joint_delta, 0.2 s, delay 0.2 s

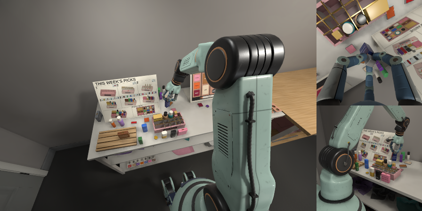R joints 7 26 93 19 49 -49, 529 -3 150, 9 23 -97, 86 47 19, 19, tips 0 -15 146, 15 9 145, -17 10 148. Torso joints 249. Base. Camera 49 191 693, 62 -16 -77, -25 -97 0

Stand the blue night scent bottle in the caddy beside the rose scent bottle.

R533483469469634231485t500507497i492496496m514491492
